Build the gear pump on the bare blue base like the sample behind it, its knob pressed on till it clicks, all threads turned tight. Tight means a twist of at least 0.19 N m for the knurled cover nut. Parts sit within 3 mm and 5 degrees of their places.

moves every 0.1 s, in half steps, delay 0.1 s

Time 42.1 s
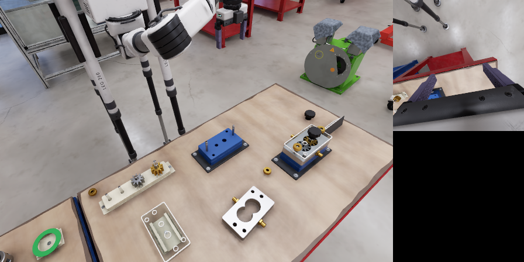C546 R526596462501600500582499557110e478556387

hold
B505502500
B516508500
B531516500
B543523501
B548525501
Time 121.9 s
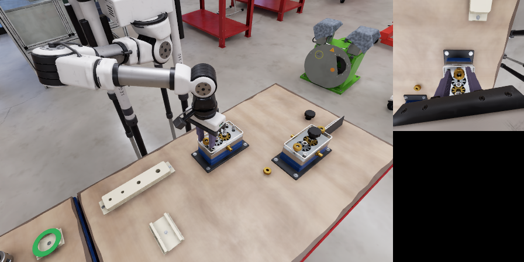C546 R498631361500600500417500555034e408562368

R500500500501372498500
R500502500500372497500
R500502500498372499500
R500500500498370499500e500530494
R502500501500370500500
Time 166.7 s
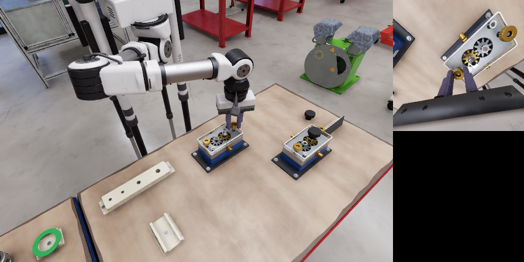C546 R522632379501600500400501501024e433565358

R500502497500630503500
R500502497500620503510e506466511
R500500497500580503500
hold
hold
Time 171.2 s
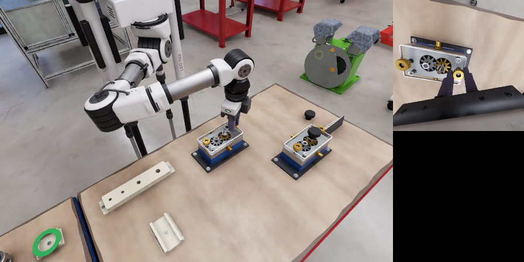C546 R522632378500600500558500581023e435587354

R500500497499624502500
R500500497499624502500
R500500497499622502500e502486501
R500500497499622502500
R500500497499624502500
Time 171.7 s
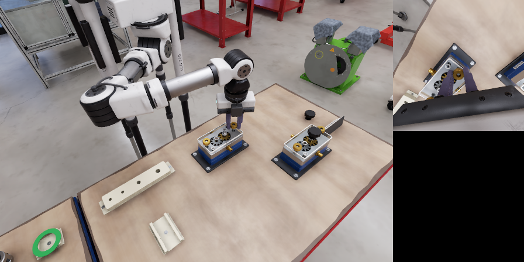C546 R522632378501600500599499490023e434583355

R500500497499624502500
R500500497499624502500
R500500497500622503500e502482501
R501500498500622503500
R501500498499624502500
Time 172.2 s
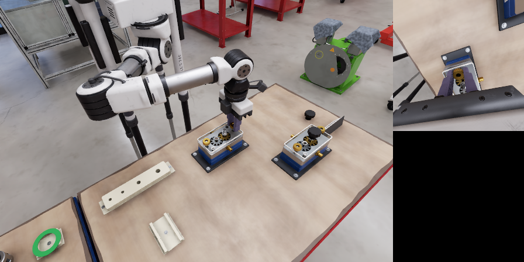C546 R522632378500600500541500409023e434578355

R501500498500624500500
R500500497500624500500
R500500497500622500500e499480504
R500500497499624502500
R500500497499624502500
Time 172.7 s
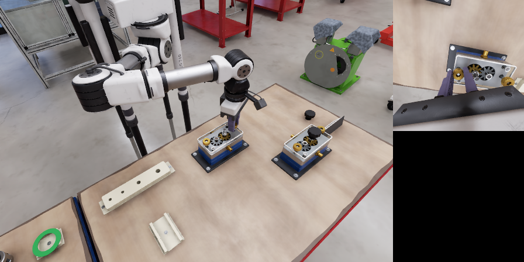C546 R522632379500600500441500419023e433573356

R500500497499624502500
R500500497499622502500
R500500497499620502500e503474505
R500500497499606502500
R500500497499588502500
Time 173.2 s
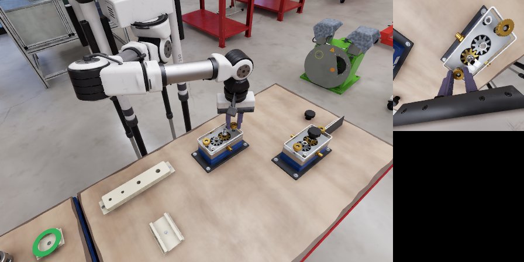C546 R522633379501600500401501510023e433566357

R500500497500568503500
R500500497500554503500
R500500497500542500500
R501500498500532500500
R501500498500520500500
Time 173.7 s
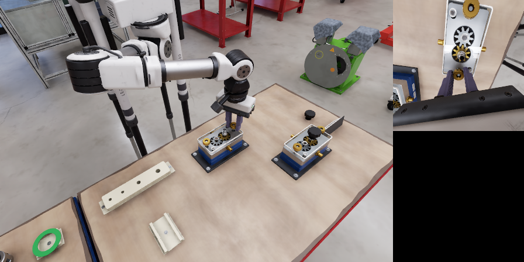C546 R522633378500600500417500555024e434562358

hold
hold
R501500498500502500512
hold
hold
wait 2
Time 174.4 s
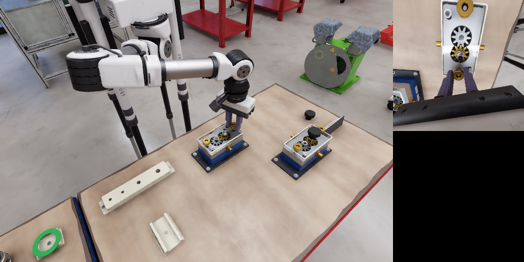C546 R522633378500600500420500560026e434561359

hold
R502496501
R506474502
R518456507
R555462519
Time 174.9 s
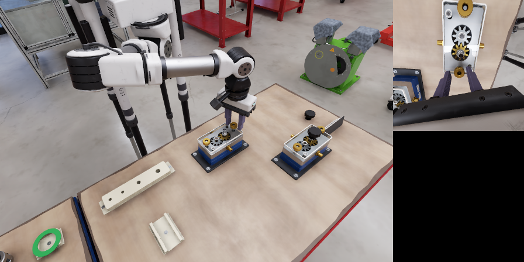C546 R523629378500600500420500560036e434560359

R596486533500500500520e606496488
R622508543e637506489
R628520545e643514497
R629524546e644516509
R632526546e645522520
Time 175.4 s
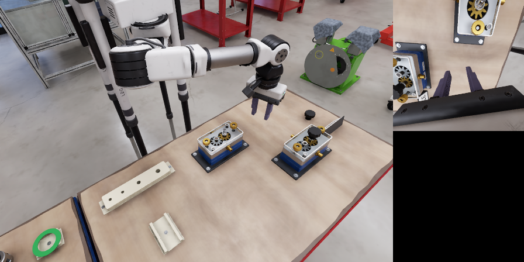C546 R548628387500600500420500560036e460559357

R633528545498498499500e637526529
R631528545
R629528544
R628528542
R613532538
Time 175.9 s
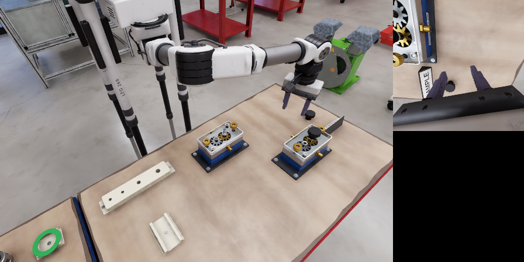C546 R581635399500600500420500559056e494565365

R590534531
R555532519
R526528507
R508518499
hold
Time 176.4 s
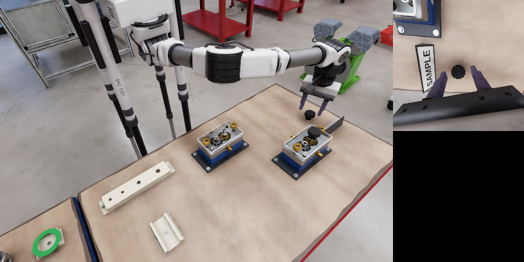C546 R598642405500600500420500559056e512572376

R500502500500498500500
hold
hold
hold
R506514505
R511528512
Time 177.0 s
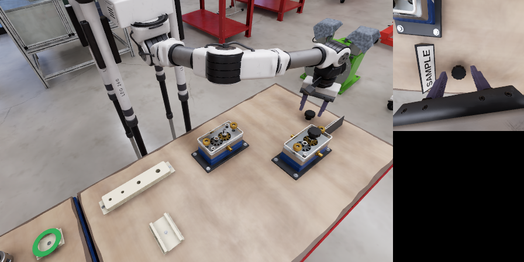C546 R598643405500600500419500559056e512573376

R511532512
R506524505
R500514500
hold
hold
